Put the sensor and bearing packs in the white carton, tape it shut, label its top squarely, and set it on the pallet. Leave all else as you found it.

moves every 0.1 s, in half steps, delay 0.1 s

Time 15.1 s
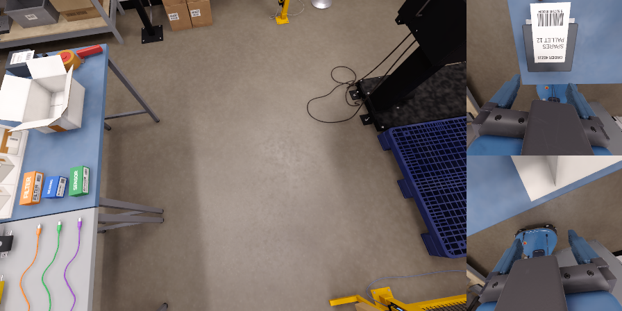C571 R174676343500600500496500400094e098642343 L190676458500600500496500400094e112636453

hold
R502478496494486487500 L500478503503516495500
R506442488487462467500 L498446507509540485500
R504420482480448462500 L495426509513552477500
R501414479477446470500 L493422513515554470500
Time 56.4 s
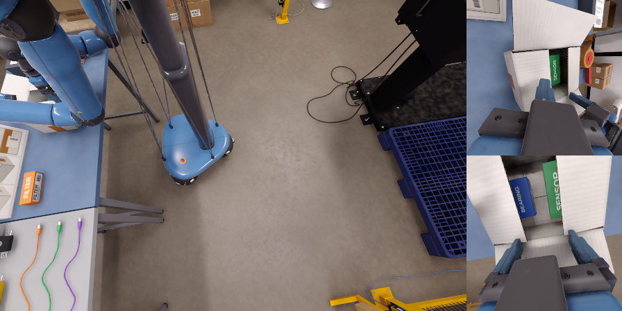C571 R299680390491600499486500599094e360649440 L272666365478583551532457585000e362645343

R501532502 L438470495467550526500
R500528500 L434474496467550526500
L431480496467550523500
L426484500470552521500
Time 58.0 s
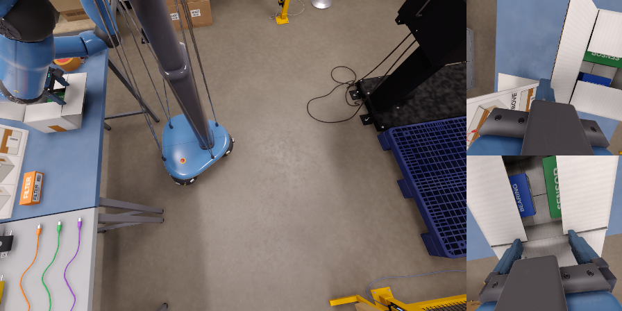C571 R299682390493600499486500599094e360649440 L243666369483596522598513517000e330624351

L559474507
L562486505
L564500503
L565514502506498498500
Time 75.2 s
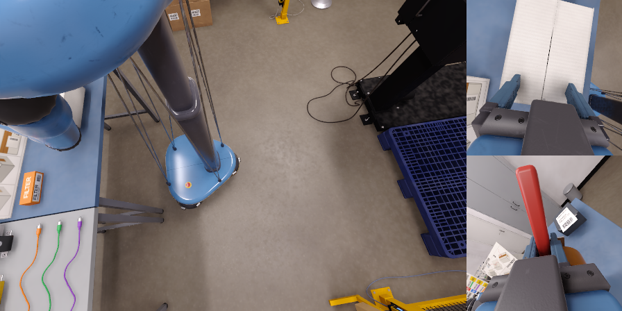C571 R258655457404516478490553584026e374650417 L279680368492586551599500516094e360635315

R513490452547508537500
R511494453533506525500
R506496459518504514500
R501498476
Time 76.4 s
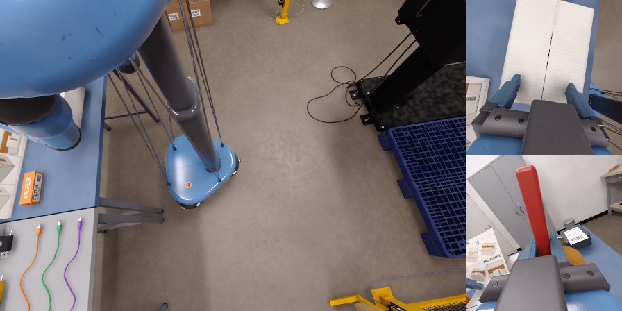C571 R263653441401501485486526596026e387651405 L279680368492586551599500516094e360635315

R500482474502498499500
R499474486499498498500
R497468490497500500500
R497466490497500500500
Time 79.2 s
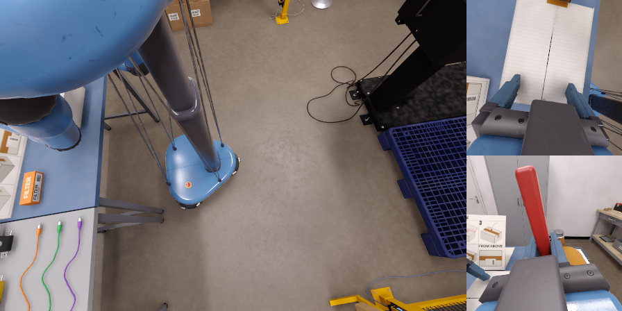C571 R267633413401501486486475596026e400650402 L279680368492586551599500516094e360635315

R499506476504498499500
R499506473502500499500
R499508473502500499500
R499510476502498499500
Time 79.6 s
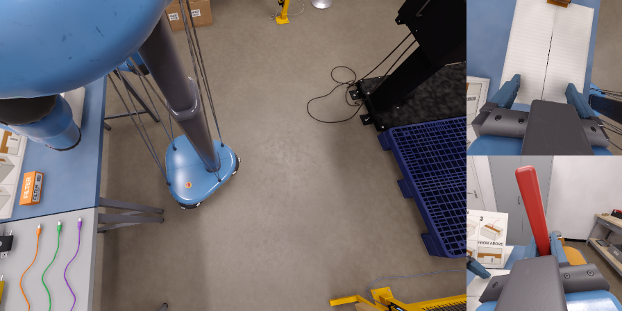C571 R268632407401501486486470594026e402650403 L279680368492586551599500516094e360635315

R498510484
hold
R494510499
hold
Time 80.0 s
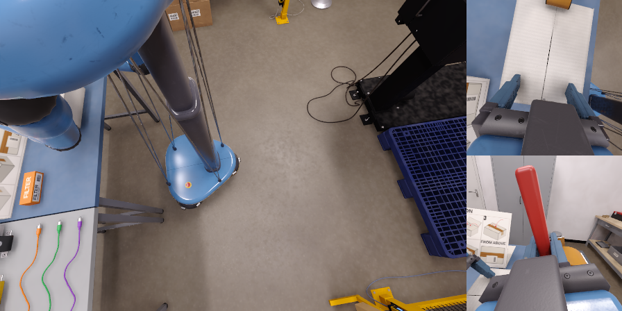C571 R268632405401501485486468594026e403650403 L279680368492586551599500516094e360635315

R494510499500500497500 L496518498497498500500
R497512487503500498500 L487498493492492503500
R499512476507500499500 L475474487487484510500
R501514469507500499500 L469450486487482513500
R504514466507500499500 L469442483489482511500
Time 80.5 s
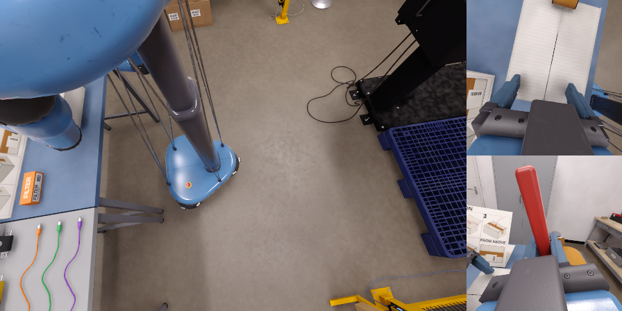C571 R268633401401501486486462592026e404650404 L275674366483588544597507525094e360635316

R505514468507498499500 L468446479492482509500
R504514469506498498500 L463454473495482507500
R504514469506500498500 L461458470497480505500
R504516469507500499500 L460458468497480505500
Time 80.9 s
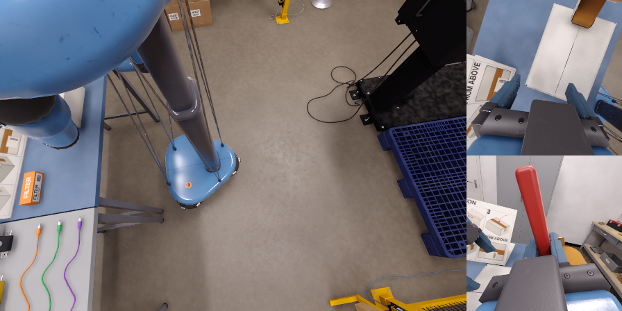C571 R270634394401501486487454588026e406649406 L268663360472589536591513538094e357633316

R504516469507500499500 L460460465497480505500
R504516469507500499500 L460460465498480504500
R504518469507500499500 L460460465498480504500
R503518472509500498500 L459460464498480504500
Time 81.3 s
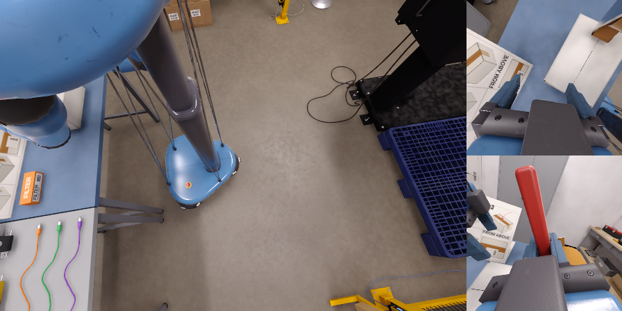C571 R271635388401501486488447584026e406649408 L260655353465589530585517550094e352630315

R503518472509500498500 L460462462498480504500
R503518472507500499500 L460462462498480504500
R505520471507498499500 L462462464498480504500
R505520471507498499500 L460460465497480505500
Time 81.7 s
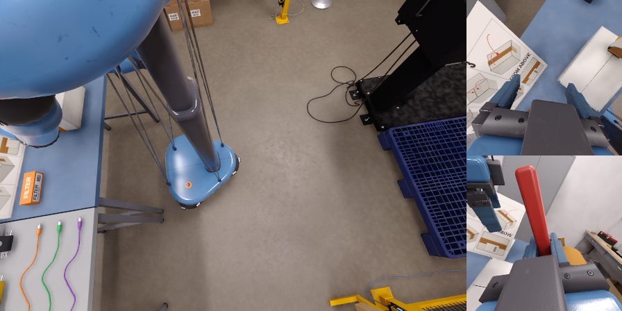C571 R272638381401501486489438578026e406649410 L251646344458588523576520562094e347625314

R503520472507500499500 L465464472497480505500
R502520473507500499500 L470470481498480504500
R502520473507500499500 L470472485498480504500
R503520475507500499500 L475474487498482504500
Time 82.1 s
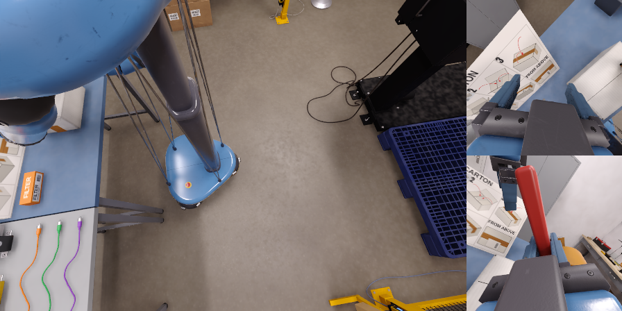C571 R273640375401501486489429570026e404649412 L244638338452587514564524573094e342620315

R503522475507500499500 L482482499498488501500
R505522473507500499500 L490490513500494497500
R505522473506500498500 L493492521502496496500
R503522475506500498500 L493494523
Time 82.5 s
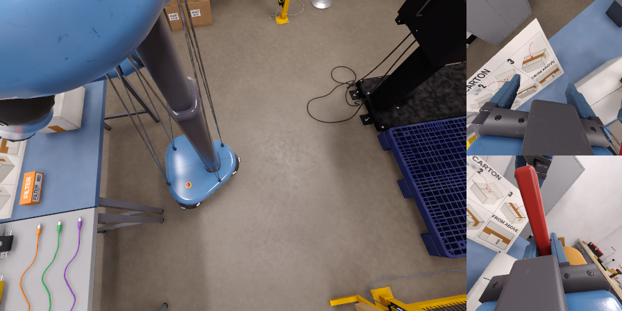C571 R274644369401501486491422562026e403650413 L240635339451587510558524578094e339616317

R501522476507500499500 L500500536502500496500
R501524476506500501500 L507510548502504493500
R501524476506500501500 L510512555502506493500
R503524478507500499500 L512512554504504492500
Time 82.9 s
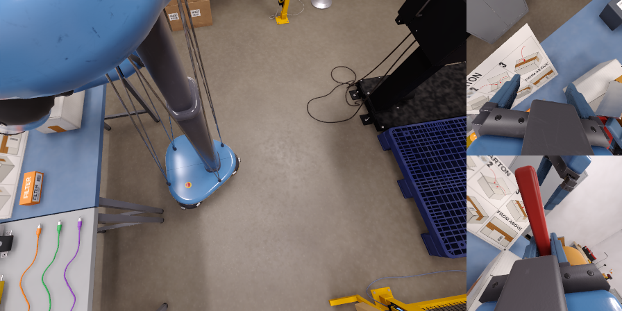C571 R274648363401500486492415553026e400650413 L240636348455588512560520577094e338613321

R503524478507500499500 L514514557504504492500
R503524478507500499500 L514516560502504493500
R503524478507500499500 L514516563502504493500
R503526478507500499500 L515516562504504492500
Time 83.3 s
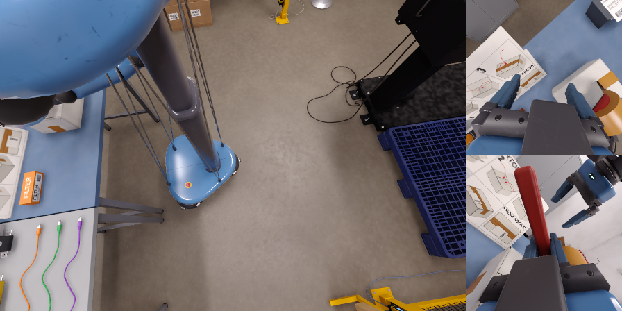C571 R275652358401501486494410542026e398650413 L243639361460591515563515576094e338610327

R501526479507500499500 L520518558504506492500
R502526480507500499500 L521522552502506493500
R502526480508500501500 L521524552502504493500
R502528480508500501500 L522522554504504492500
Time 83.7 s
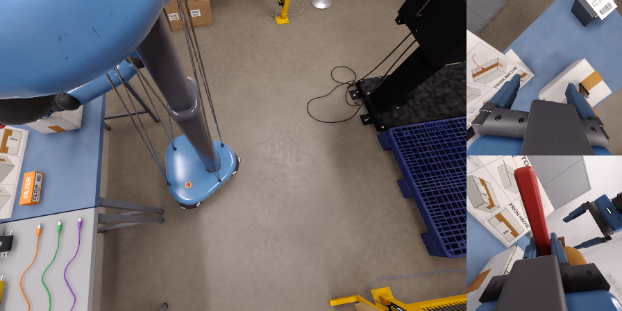C571 R276657353401500486495405531026e395651412 L248644374466592518567510574094e338607332

R501528482507500499500 L525524549
R502528483507500499500 L529530541502502496500
R504526482508500501500 L532534538502502496500
R504524479506500501500 L531532539503500498500
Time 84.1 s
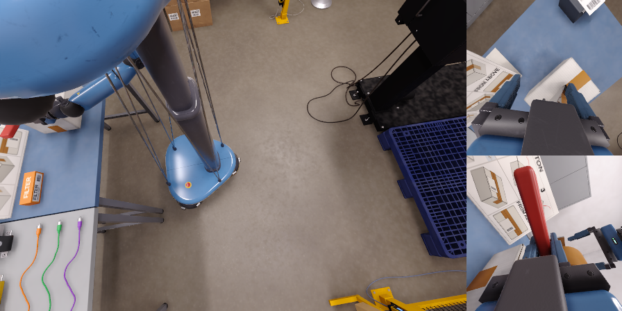C571 R277663349401500486497402519027e393651410 L253650384471593521568505573094e341608336

R503514475500500500500 L534534534503500498500
R502506468 L538538529
R503502465 L539540528500500497500
R506502465493500498500 L540542525
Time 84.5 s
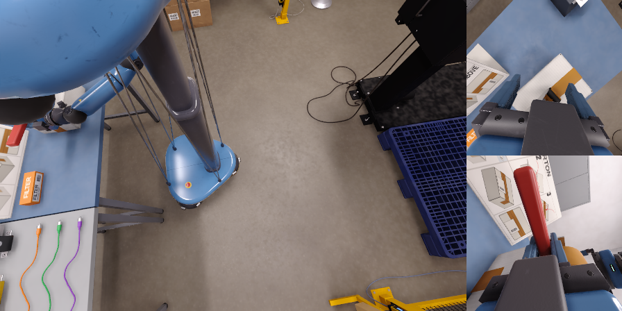C571 R278665342401500486498401514027e389651407 L263659393473594522569503573094e346613338

R506502465 L539542523502500499500
R504502466 L539542523503500498500
R503500465 L539544523502500496500
R503500465 L533542520
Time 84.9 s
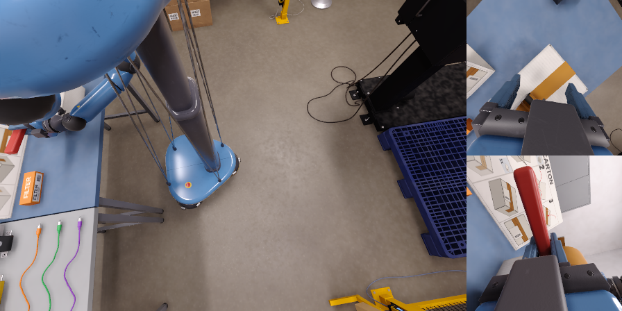C571 R279665335401500487498401514027e386651404 L270667398474594523569501573094e352618339

R504500463 L523540513
R506502465 L509538505
R506502465 L504536502502500499500
R504500463 L501534502
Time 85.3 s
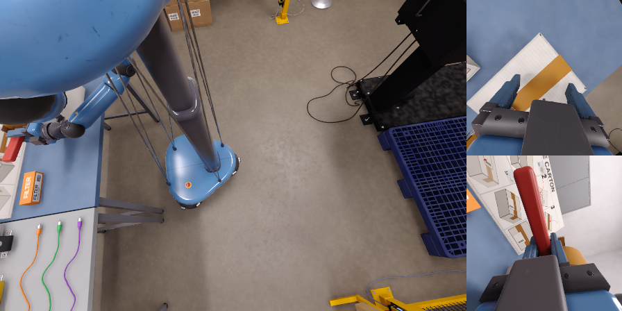C571 R280665327401500487498401514027e383651399 L274676400475594523568500573094e354620340

R503500465 L500526500
R503500465 L500516500
R504500466 L503514500
R502502468 L503518500
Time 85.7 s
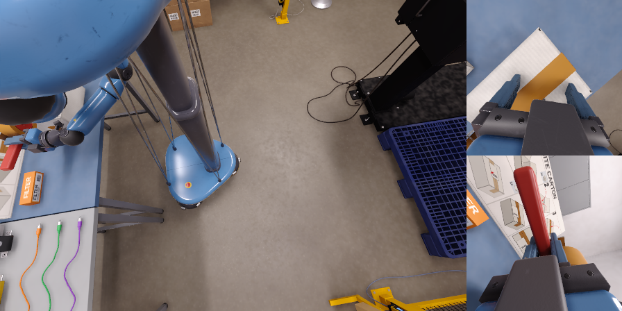C571 R281665319401500487498401514027e380650393 L274680400475594524568500573094e354620340

R500502480 L502520499
hold
hold
R497500502
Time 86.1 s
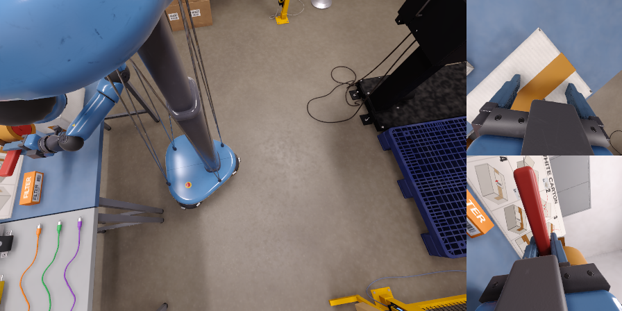C571 R282665315401500487498401514027e379650391 L274680400474594524568500573094e354620340

hold
R498506494494500499500
R499510486497500500500
R501512482499500498500
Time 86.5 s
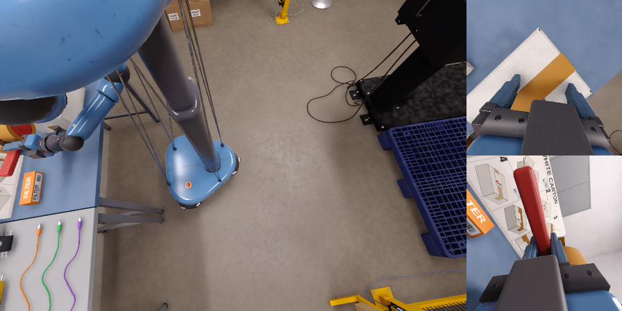C571 R282666314401500487498401513027e378650390 L274680400474594524568500573094e354620340

R501512482499500498500
R500512484497500500500
R499512488497500500500
R498514491502500499500
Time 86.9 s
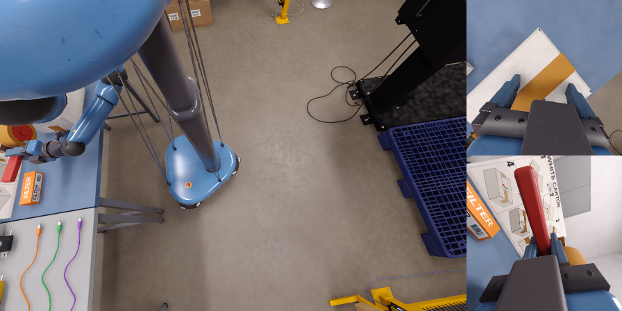C571 R283668309401500486499401510026e377649386 L274680400474594524568500573094e354620340

R497514492503500500500
R496512498
R497512500503500500500
R497516505
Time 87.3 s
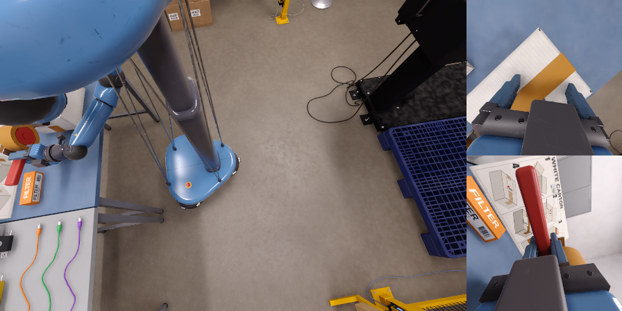C571 R283672308401500486499400510026e376648384 L274680400475594524568500573094e354620340

R496516508503500500500
R496522508
R497528505
R497532505
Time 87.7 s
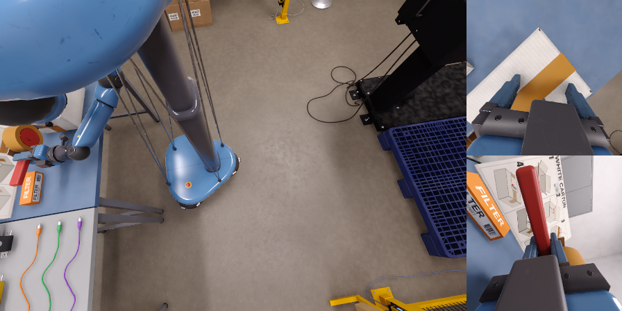C571 R283676308401500486498401510026e375648383 L274680400474594524568500573094e354620340

R497528505 L502512499
R497508505499500498500 L496468495
R498488507494500499500 L487420490
R501476504493500501500 L457398478500500503500
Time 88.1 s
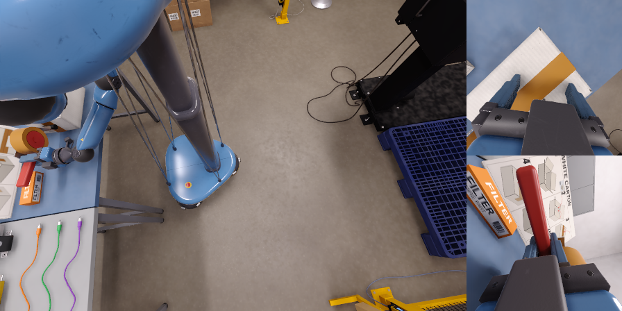C571 R283680309401501486497401512026e375648382 L274675399475594524568500573094e353620339

R502476503492502499500 L435406459497500505500
R501476502492502499500 L425414450497500505500
R500478497492500499500 L423422444497500505500
R499486498 L428430432497500505500
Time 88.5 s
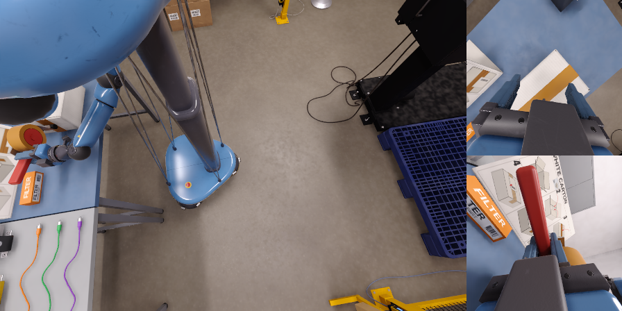C571 R283675310401501487496402520026e376648384 L259655390472593522568503573094e343610337

R500494500 L437438420495498507500
R503498500501500502500 L448448408496494511500
L457454399496492514500
L466462389494492515500
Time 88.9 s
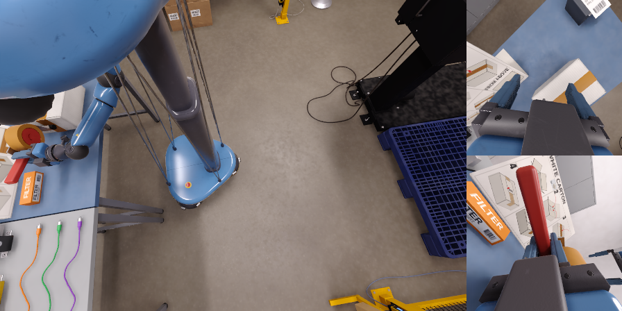C571 R283674309401501487496403522026e376648384 L246642371465592518566510575094e338608329

L470466384494492515500
L475472380494492515500
L481476382496490514500
L495482387497490510500
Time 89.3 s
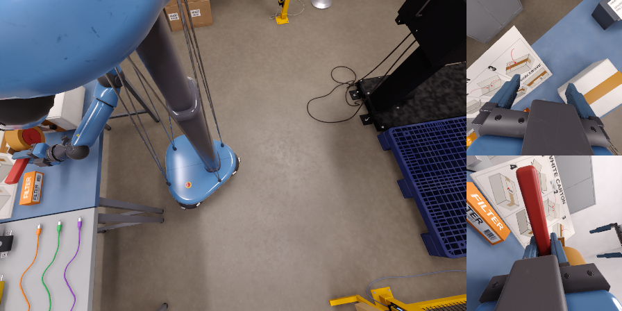C571 R283674309401501486496403522026e376648384 L240635345454588512559520578094e338614317

R500498500 L509488389501488507494
L523494390511484501500
R501494502498500501500 L537502395521482494490
R502472506484500500500 L551508396525480490500
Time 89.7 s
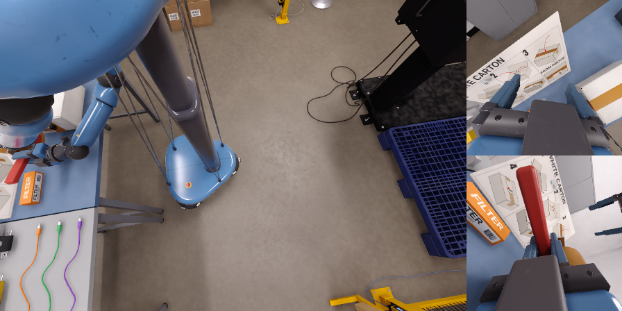C571 R283674309401501486496403522026e376648385 L243633320450586511550518585094e343622305

R499450511469500496500 L559514397525480490492
R498440514462500494500 L563516399524480489500
R500436516463500496500 L566516400524480489495
R500428513473500498500 L569516400525480490500
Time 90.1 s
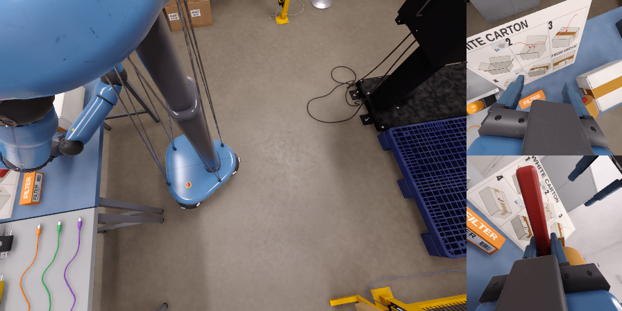C571 R282664312401502486492411546026e379650390 L256636297454586521537497593074e351630291

R500420510482500499500 L568516398527480489496
R500418510486500498500 L567516397526480487500
R499418508487500500500 L561516406523482490500
R497416510487500500500 L538510445513488494500
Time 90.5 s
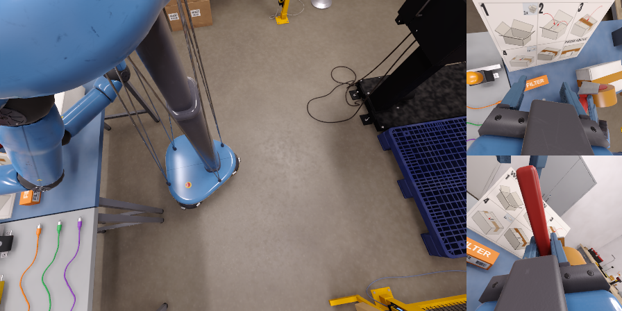C571 R282644314401502486490421560026e380650392 L273640272457584532519474595070e360634279

R499416511487502500500 L512502483
R500418513487502500500
R499422511487500500500
R499452506
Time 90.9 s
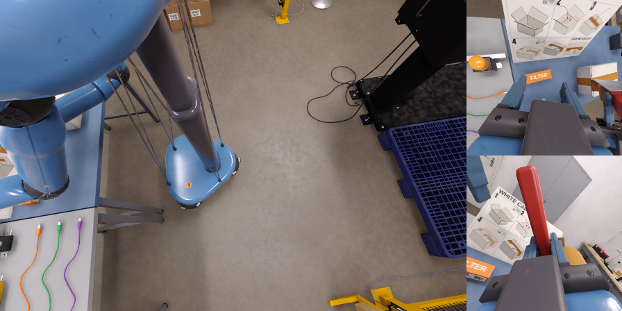C571 R282629316401502486489427568026e378650390 L275640270457584533517472594070e361634278

R500484500
R502496499501500502500 L502500499
hold
hold
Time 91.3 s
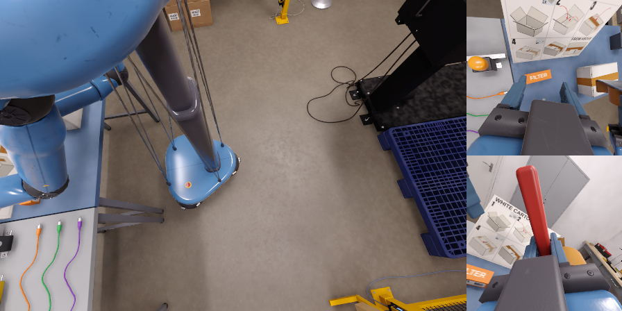C571 R282625317401501486489429570026e378650390 L275641270457584533517472594070e361634278

B499494499
B498483497
L502498506500500500500 B498472496
B497463495
